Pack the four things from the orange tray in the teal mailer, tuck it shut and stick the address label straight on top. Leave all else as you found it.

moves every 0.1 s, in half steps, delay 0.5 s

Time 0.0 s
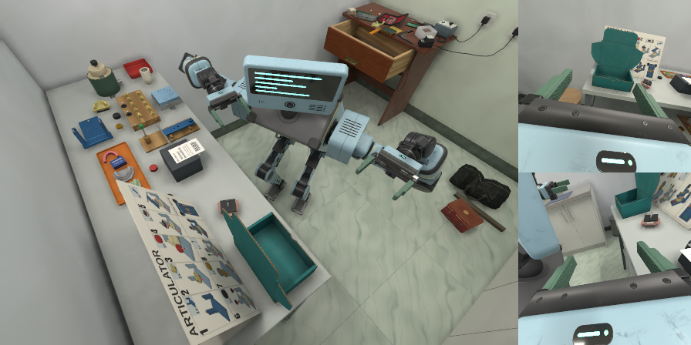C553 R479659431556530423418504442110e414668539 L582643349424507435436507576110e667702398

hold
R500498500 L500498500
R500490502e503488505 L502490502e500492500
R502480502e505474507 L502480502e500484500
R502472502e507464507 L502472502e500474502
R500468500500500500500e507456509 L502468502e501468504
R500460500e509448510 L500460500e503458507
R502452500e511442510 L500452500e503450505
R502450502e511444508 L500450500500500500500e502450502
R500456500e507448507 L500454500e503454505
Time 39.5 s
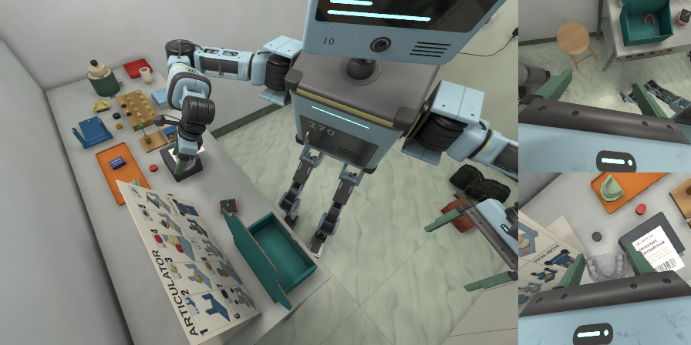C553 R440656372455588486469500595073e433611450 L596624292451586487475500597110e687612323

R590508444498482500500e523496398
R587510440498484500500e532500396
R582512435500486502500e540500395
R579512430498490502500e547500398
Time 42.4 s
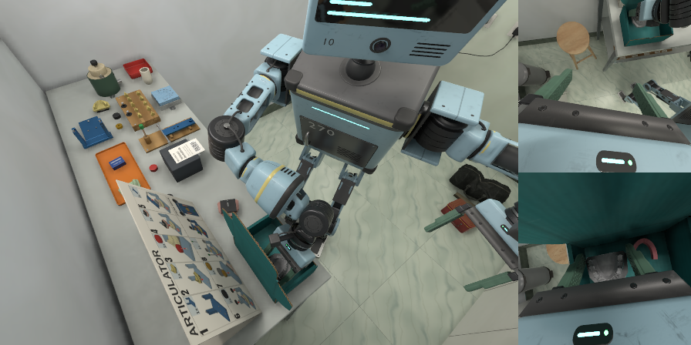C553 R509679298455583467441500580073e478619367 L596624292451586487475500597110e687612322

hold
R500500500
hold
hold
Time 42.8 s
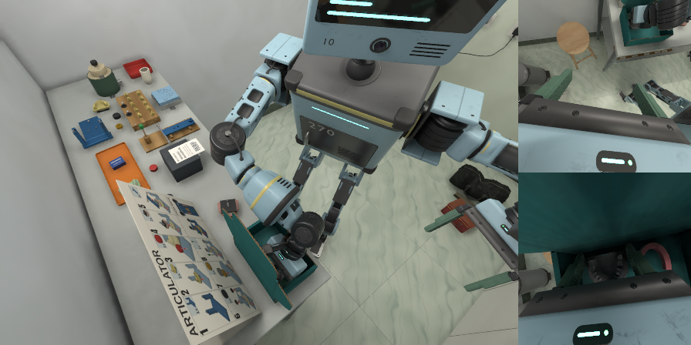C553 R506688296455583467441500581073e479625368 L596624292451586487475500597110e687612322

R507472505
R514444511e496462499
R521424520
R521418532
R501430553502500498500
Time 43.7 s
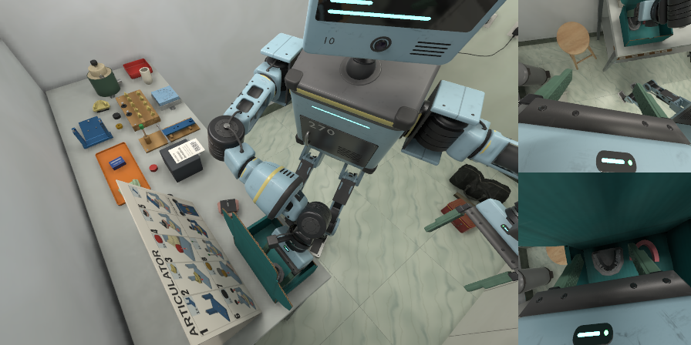C553 R509677299455583467441500580082e478619368 L596624292451586487475500597110e687612323

R444484590505500495500e427484571
R440484589505502495500
R437484587505504497500
R429486583505506497500
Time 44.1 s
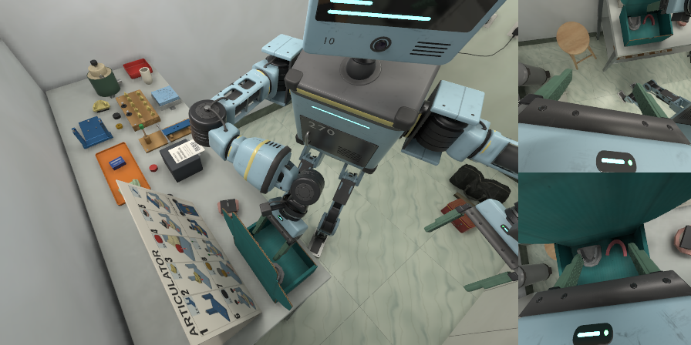C553 R504666315457584467440501580082e466612375 L596624292451586487475500597110e687612323

R424486577505508497497
R417486569502512498500e451494599
R410486564502516498500e461492601
R406488555502520498500e467494602
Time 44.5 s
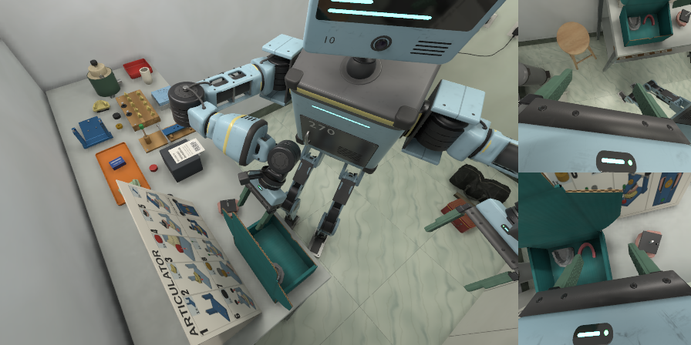C553 R490661337460586470440500580082e447609395 L596624292451586487475500597110e687611323

R403490549500522498500
R400492542500524500500
R397494535502526500500
R397494532502528500500
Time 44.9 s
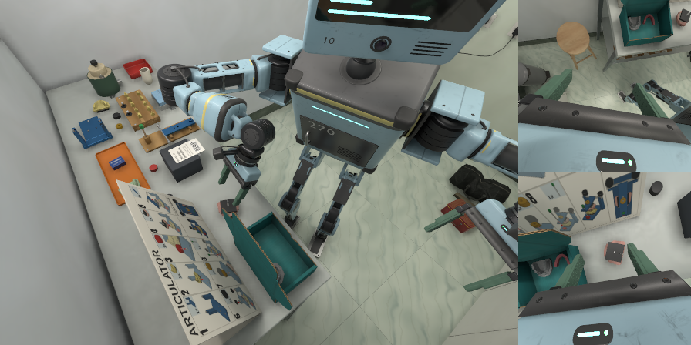C553 R475659351460588474446500584079e439609411 L596624292451586487475500597110e687612323

R397494532500528500500
R395494531500528500500e499502553
R395494531500528502500e501500543
R398492530500528502500e502498535
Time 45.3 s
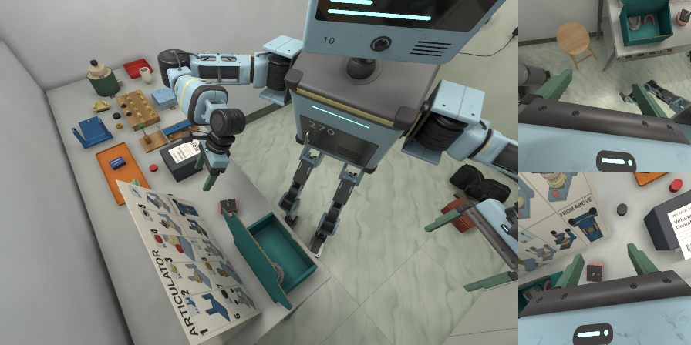C553 R453656362457588481461500592079e433609433 L596624292451586487475500597110e687612323

R396492529500530500500
R396494529500530500500
R398500530500530500500
R408500519500532502500
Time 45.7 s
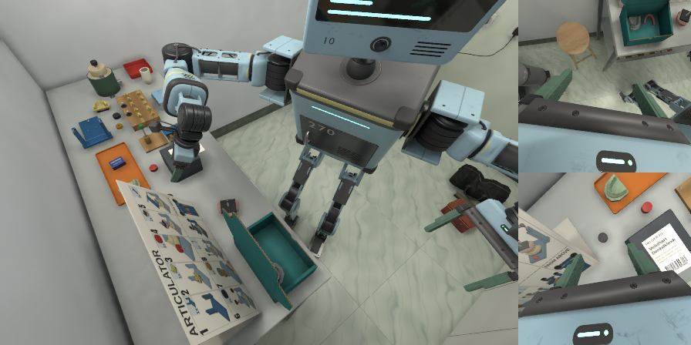C553 R431655369455589491482500598079e433610446 L596624292451586487475500597110e687612323

R420508507500536500500
R434516495500536500500
R445520489498536500500
R456524487498538500500e499496443
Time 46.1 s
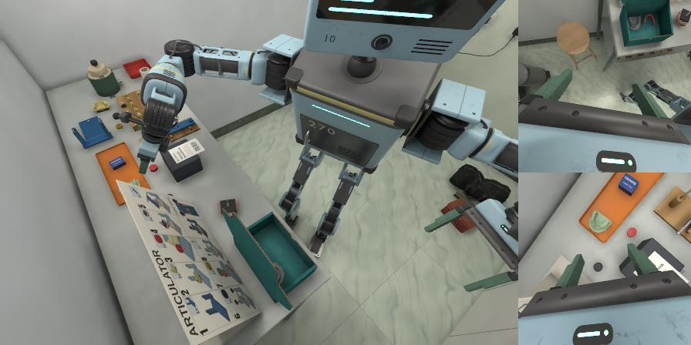C553 R408654376454589502504500600079e433610452 L596624292451586487475500597110e688611323

R464528486498538498500e503500448
R471532489498536498500
R481540493498536498500
R488544496498534500500
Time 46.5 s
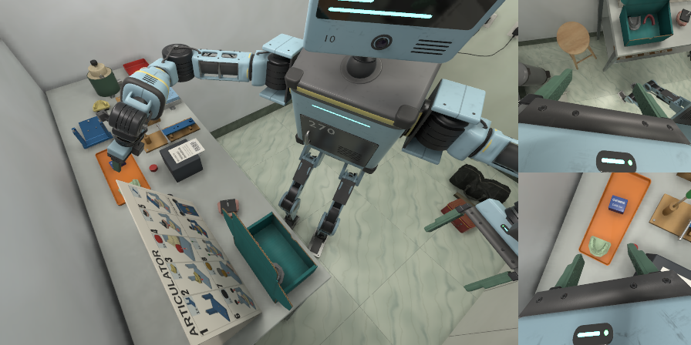C553 R391656378457589514530500595079e433611446 L596624292451586487475500597110e688611323

R496548499500532500500
R500542500500528498500
R502534500498522498500
R502520500498512500500
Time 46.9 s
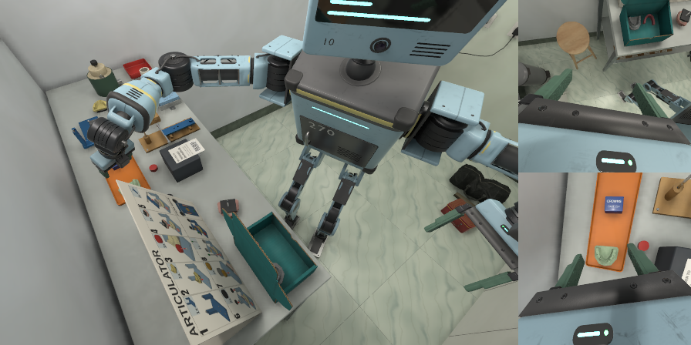C553 R383663376464590524556500583079e433612434 L596624292451586487475500597110e687612323

hold
R500500500
R500500500500500500500
R498504500
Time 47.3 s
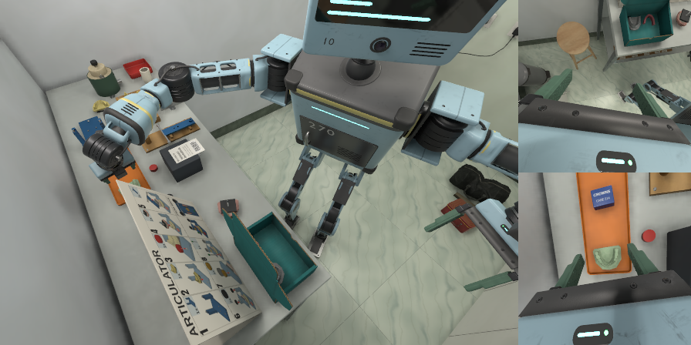C553 R382673375472591532575500566079e434617425 L596624292451586487475500597110e687612323

R498524500
R496548501
R493558505
R490558509500498500500
R490546509
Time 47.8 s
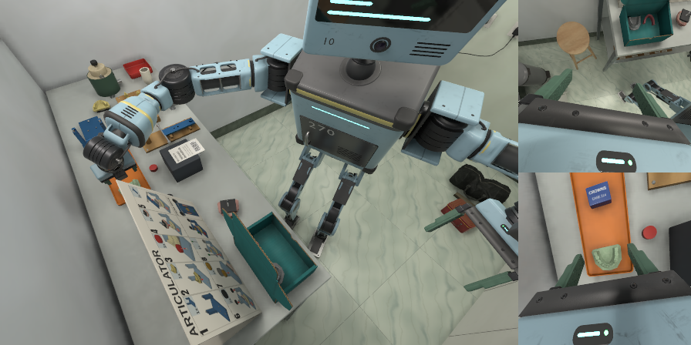C553 R382674376473591532576500565079e434617425 L596624292451586487475500597110e687612323

R493534507
R495518503
hold
hold
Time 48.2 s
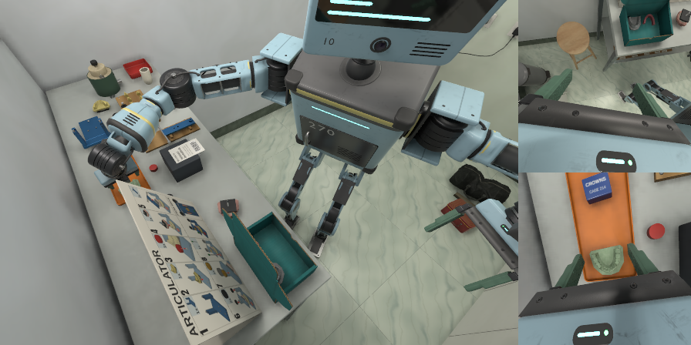C553 R382683376473591532576500565079e435621424 L596624292451586487475500597110e687612323

R500502500500500500460
R500502500500500500460
R500502500500500500460
R500502500500500500490
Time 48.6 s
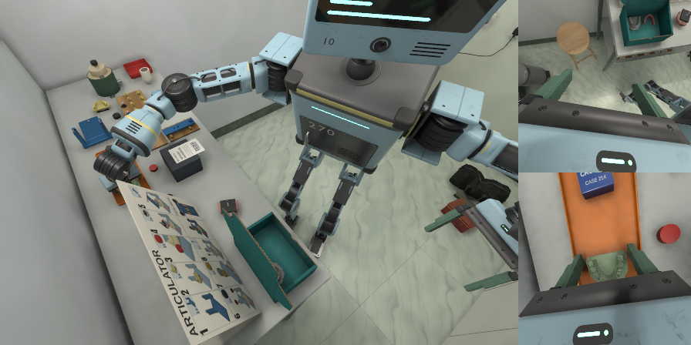C553 R380690377472591532576500565079e435624423 L596624292451586487475500597110e687612323

R500502500500500500490
R500502500500500500490
hold
hold
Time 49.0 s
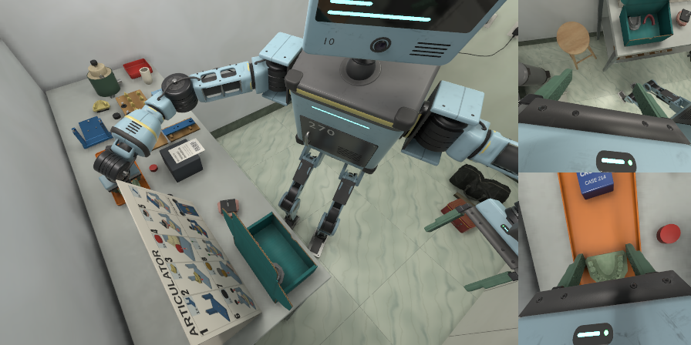C553 R380690377473591532576500565073e435624423 L596624292451586487475500597110e687612323

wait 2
R500474500500498500500
R500442500
R500416500500496500500
R502406500500494500500
R504404503500488500500
R510408504500482500500e495456530
R517430507502474502500
R525454508502466502500
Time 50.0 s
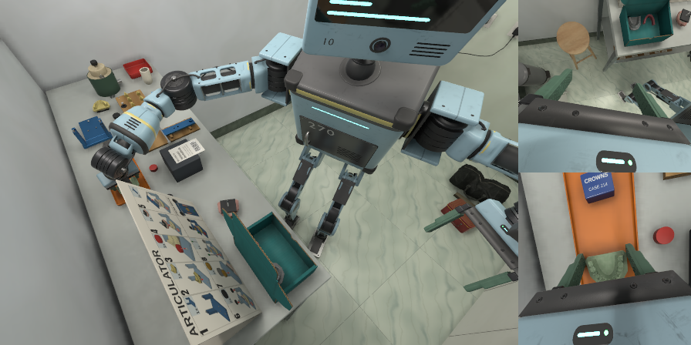C553 R380685377472591532575500566073e434622425 L596624292451586487475500597110e687612323

R529472511502464502500
R529480509502464502500
R529486507502464502500
R532488505502464502500
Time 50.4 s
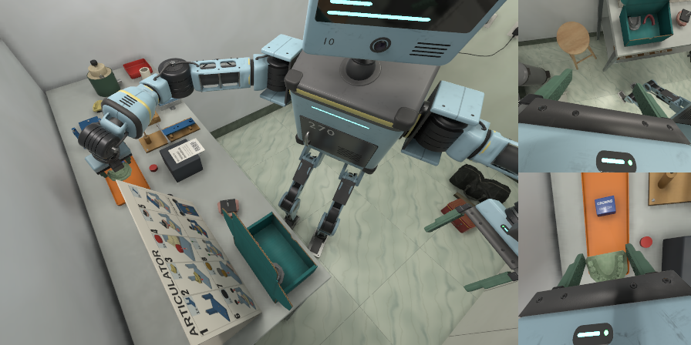C553 R381664378469591529569500573073e433613430 L596624292451586487475500597110e687612323

R538490504502464502500
R542492501502464500500
R555494497500464500500
R571496490500466500500
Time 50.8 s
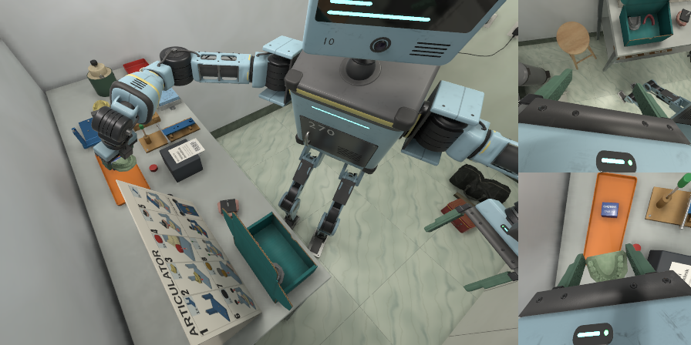C553 R388656380459589519544500590073e433610444 L596624292451586487475500597110e687612323

R585500478500468500500
R596504469500472500500e499494492
R601506468500474500500e499492482
R601506468500474500500e498492473
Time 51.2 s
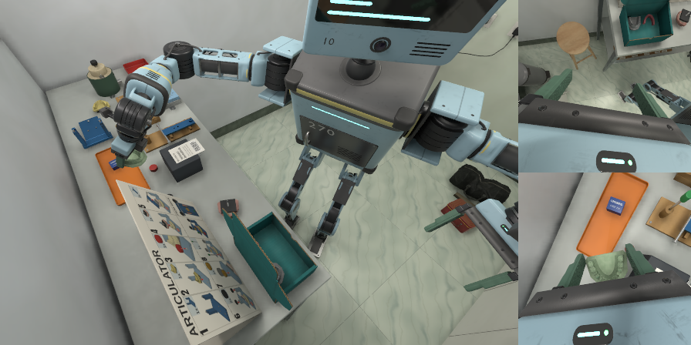C553 R395654380455589510520500598073e433611450 L596624292451586487475500597110e687612323

R603508468502474498500
R603506468500474498500
R601506468500474498500
R601506466500474500500
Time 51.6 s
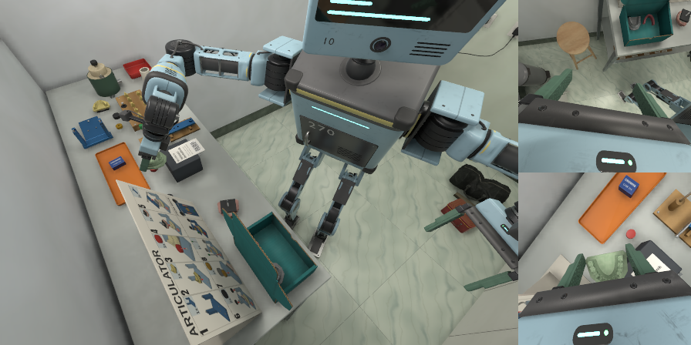C553 R413654376453588498496500600073e433611453 L596624292451586487475500597110e687612323

R603506467500474500500e503492436
R601508464500474498500e508488428
R600508462500476498500
R598512458500478498500
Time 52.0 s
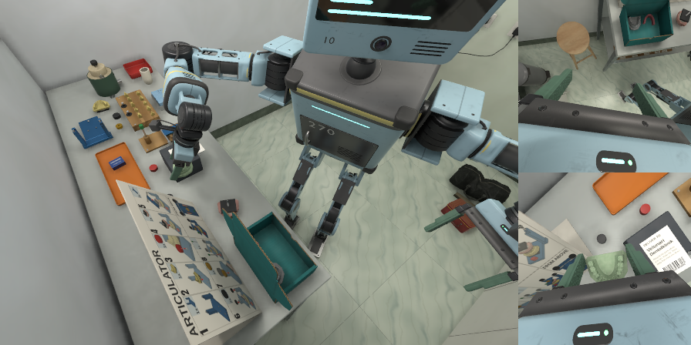C553 R436655369454588489476500597073e433610446 L596624292451586487475500597110e687612323

R593514451500480498500
R590516444500484498500e535500400
R585518439500488498500e543500402
R582520437502490498500e548508405
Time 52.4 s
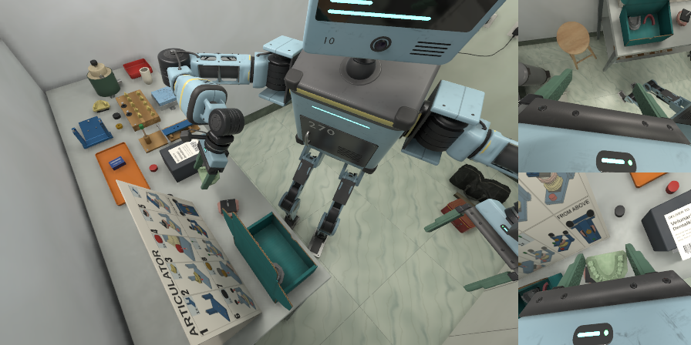C553 R458657361457588480458500591073e433608432 L596624292451586487475500597110e687612323

R576522432502492498500e553512412
R571526429501496496500e558516418
R563524425e559514429
R556528430501500496500e557516437
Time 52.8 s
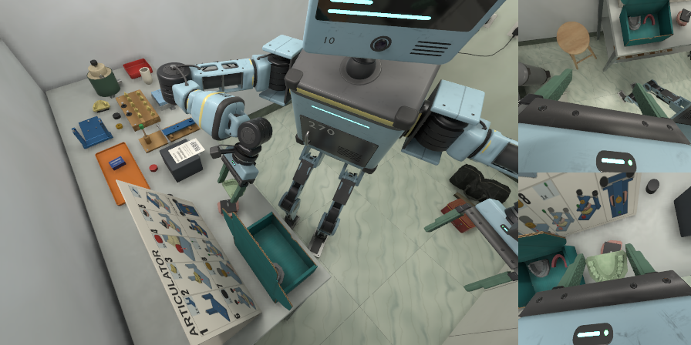C553 R481661348462589474444500583073e441609405 L596624292451586487475500597110e687612323

R547522439
R536518453500500498500
R519506473
hold
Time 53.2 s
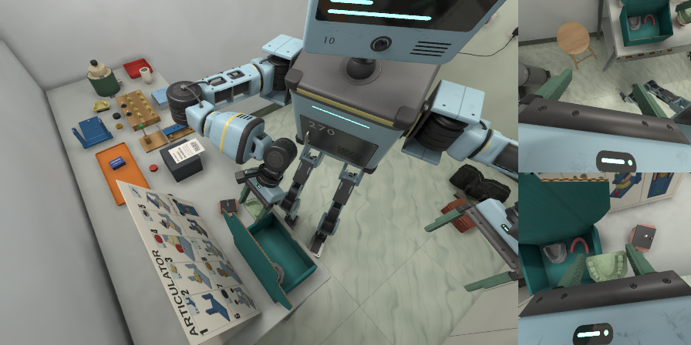C553 R495665334464590474440500580073e450611390 L596624292451586487475500597110e687611323

R498500500500500500500
hold
R500504500
R500522500
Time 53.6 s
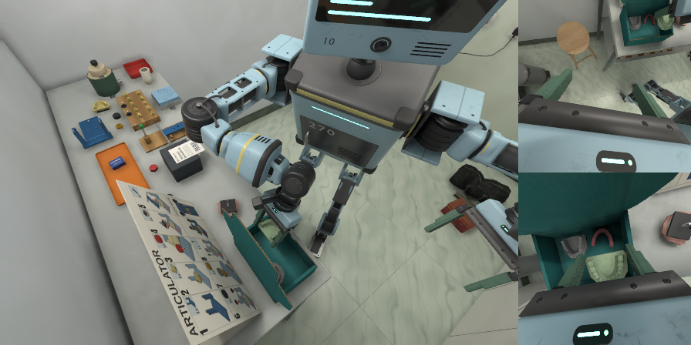C553 R506670320466591475440500580073e463614378 L596624292451586487475500597110e687612323

R498542502
R498556502
R498558500
R500552500
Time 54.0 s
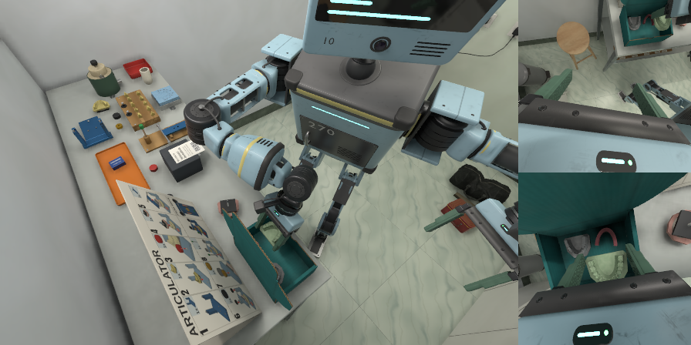C553 R506670320466591475440500580073e463614378 L596624292451586487475500597110e687612323

R500544502
R500534500500502500500
R498526500500502500510
R500514500500500500509
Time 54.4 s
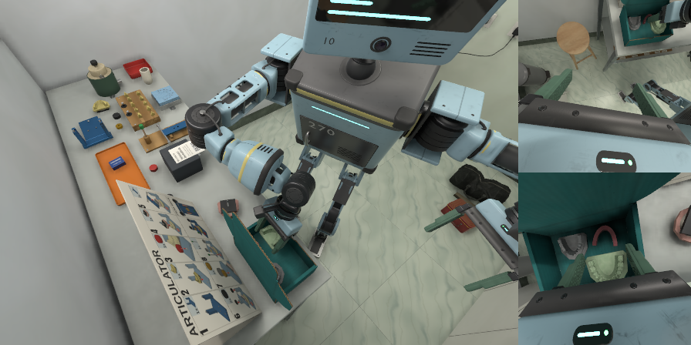C553 R506680320466591475440500580073e463621378 L596624292451586487475500597110e687612323

hold
hold
hold
hold
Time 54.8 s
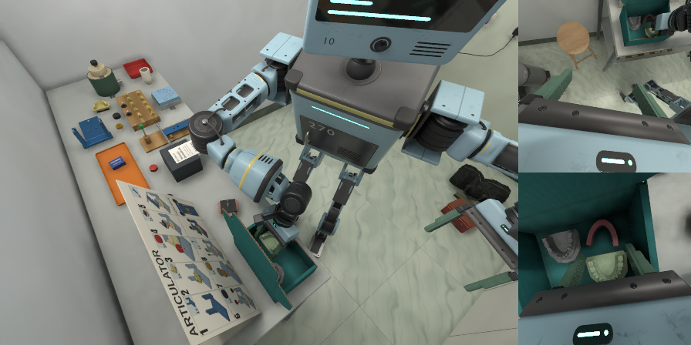C553 R506688320466591475441500581073e463625378 L596624292451586487475500597110e687612323

R500472500
R500442500e494464501
R497422504e491450503
R492414511
R474424534
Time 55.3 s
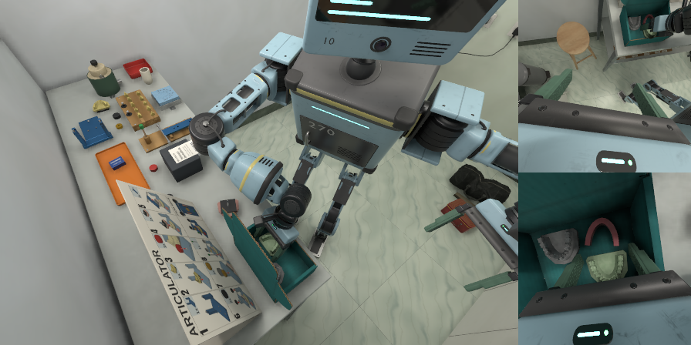C553 R506690320466591475441500581082e464626378 L596624292451586487475500597110e687612323

R456442558500498502500
R443458574497498504500
R440468579
R436474579500500502500e440480581
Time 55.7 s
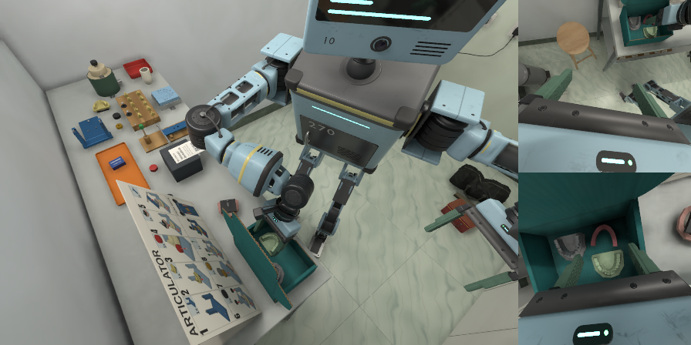C553 R506677320466591475441500581082e462619378 L596624292451586487475500597110e687612323

R433476576499502504500e443478588
R425480573499506504500
R420482568500510502500
R415484561500512500500
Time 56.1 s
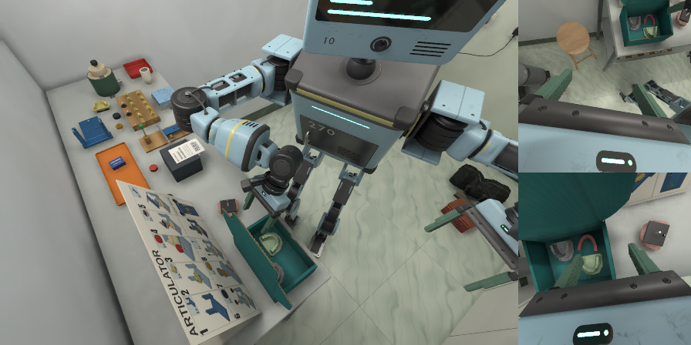C553 R496665334465590473440500580082e453612388 L596624292451586487475500597110e687612323

R412488554500516502482
R407492549500520502500e478502598
R403494545500522500500e486500593
R402494542500522500500e494502586
